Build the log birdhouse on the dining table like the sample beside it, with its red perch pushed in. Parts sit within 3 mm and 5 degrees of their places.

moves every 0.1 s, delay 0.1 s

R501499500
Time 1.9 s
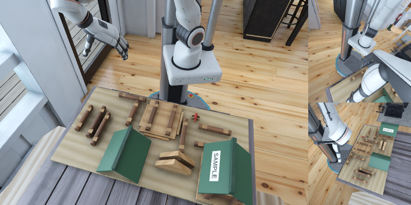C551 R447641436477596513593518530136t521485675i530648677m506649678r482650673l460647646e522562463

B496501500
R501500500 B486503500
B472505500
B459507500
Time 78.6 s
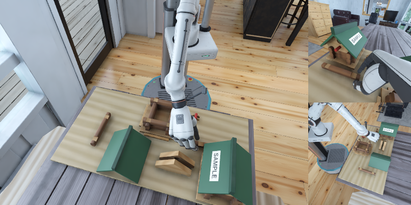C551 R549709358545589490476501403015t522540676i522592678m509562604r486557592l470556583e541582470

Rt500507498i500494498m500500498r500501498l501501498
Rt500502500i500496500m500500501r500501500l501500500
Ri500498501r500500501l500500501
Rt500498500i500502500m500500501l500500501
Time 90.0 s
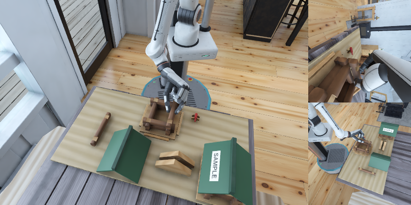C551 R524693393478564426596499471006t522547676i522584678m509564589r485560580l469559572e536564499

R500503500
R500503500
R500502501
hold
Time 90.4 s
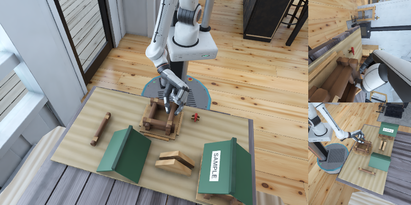C551 R524695393478564426596499471006t522547676i522584678m509564589r485560580l469559572e535565497

hold
hold
R500500501501500500500t501507498i501493498
Rt501500500i500499500
R500499500t500499500i500501500
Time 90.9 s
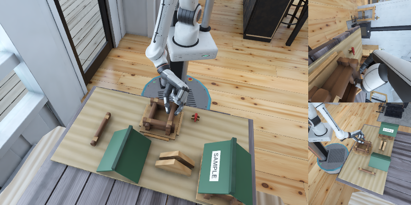C551 R524696393478564426596499471006t521547676i522585678m509564589r485560580l469559572e535565497

Rt500498500i500502500
R500498501t500498500i500502500
Rt500498500i499502500
R500499501499500500500t500492500i499508500m500498504r500499502l501498504
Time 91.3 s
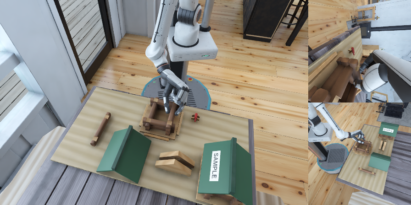C551 R524695393478565427596499470011t521544676i522587678m509564589r485560580l469559572e535565497

Rt500492500i499510500m500497506r500497509l500498504
Rm499499510l501497508
Rt500497500r500499504l500499505
Rm500500504r500500503l501500504
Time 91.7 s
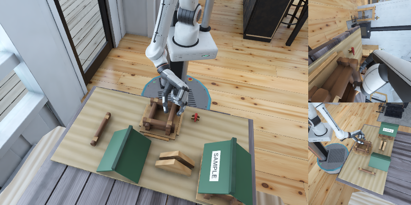C551 R524695393478564426596498470022t521536676i521598678m509561598r486557588l469556579e535565497

R501499500m500500503r500500503l501500502
Rm500500503l501500502
Rm500500503r500500503l500500502
Rm500500503r500500503l500500502
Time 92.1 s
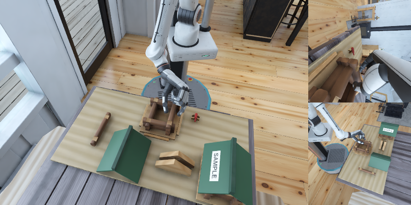C551 R524695393478564426596498470023t521535676i521598678m509561602r486557591l469556582e535565497

Rm500500503
Rm500501503l501499501
R500494501l501499501
R500483501
R489477499
R470479496
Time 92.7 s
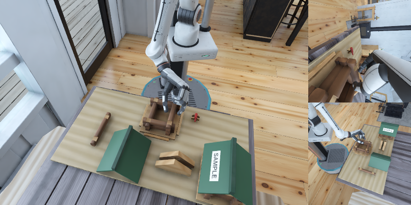C551 R524692393478564426596498471024t521535676i521598678m509562605r486557594l470555585e536564500

R454487494
R446493492
R446499492
R447501492
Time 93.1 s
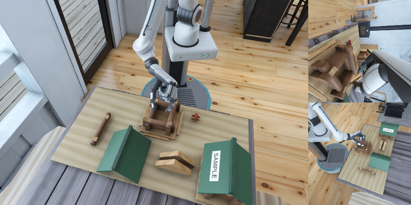C551 R507686391479564426596498471024t521535676i521598678m509562605r486557594l470555585e531565500

R446503492500501501500
R445504492
R446505492
R449506493
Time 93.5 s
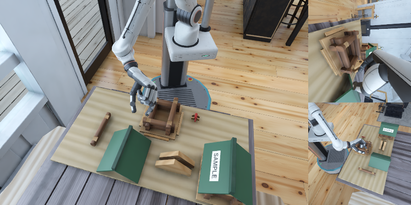C551 R483688388479564426596498471024t521535676i521598678m509562605r486557594l470555585e518573495

R451507493500501501500
R453507493
R455508494
R457510494500501501500
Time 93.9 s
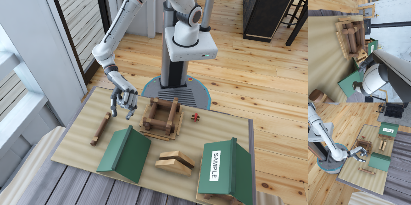C551 R461691386479564427596499471024t521535676i521598678m509562605r486557594l470555585e506583491

R460513494
R462515495
R471516496
R481516498
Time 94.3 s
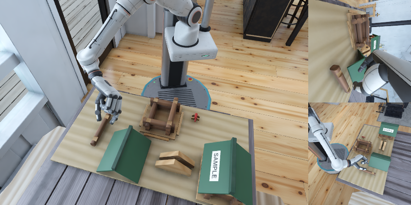C551 R443697384479565427596499471024t521535676i521598678m509562605r486557594l470555585e495596488

R491512499
hold
R501499500
R502498501500500501500
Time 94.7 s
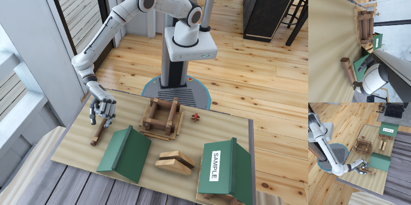C551 R437702383478564427596499471024t521535676i521598678m509562605r486557594l470555585e491603487

R501499501
hold
R501503500
R501510500
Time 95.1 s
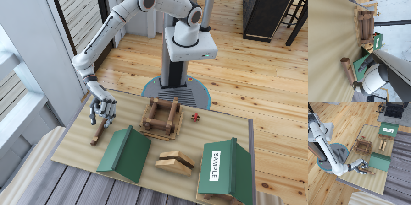C551 R437702383478564427596500471024t521535676i521598678m509562605r486557594l470555585e491603487

R501515500
R501516501t501504499i501495499m500500499r500500499l500500499
R501512501t500502500i500497500m499500500r500499500l501500500
R500507501t500507500i500493500r500500501
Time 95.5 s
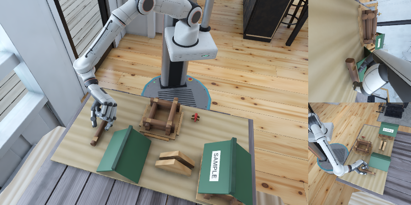C551 R437708383478564427596500471023t521536676i522597678m509562605r486557594l470555584e490606486

R500503501t500509501i500490501m500500501r500500501l500500501
Rt500510500i500490500
Rt500504499i500495498m500500499r500500499l500500499
Rt501510497i502489496m500500496r500500496l501501497
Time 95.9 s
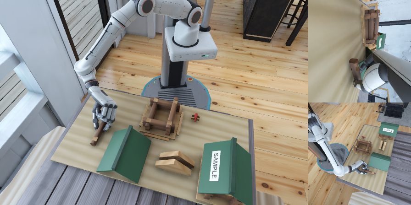C551 R437711383478564427596500471008t521545677i522587679m509562606r486557594l469555585e489608486

Rt501515496i502485496m500499495l501501496
Rm500500495r500500496l501501496
Rm500500495r500500496l501501496
Rm500500495r500500496
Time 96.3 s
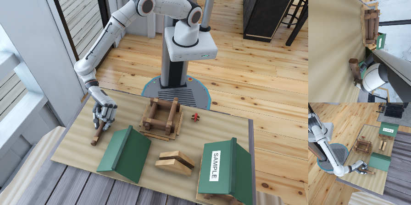C551 R437711383478564427596500471005t521547676i522585678m509561601r486557590l470556581e490608486

Rm500500496r500501496l501501497
R501498501t501513496m500500496r500501496l500501497
Ri502488496m500500496r500501496l500501497
Rt501512497m500500496r500501496l500501497
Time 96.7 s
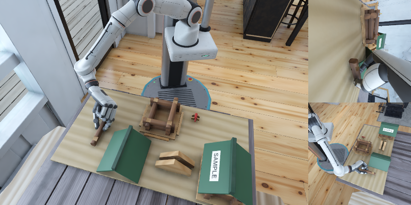C551 R437710383478564427596500471005t521547676i522585678m509562595r486558585l470558577e490607486

Rm500501496r500501497l500501497
Rt501513496m500501497r499501497
R501497501m500502498r499502498
R502487501
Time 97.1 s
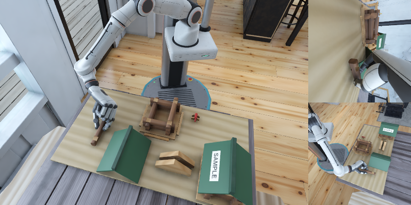C551 R437710383478564427596500471006t521546676i522584678m509563590r486559581l469559573e490607486

R505475502t501514496i502487496m500501499r500502499
R514464505
R524459508
R531462510
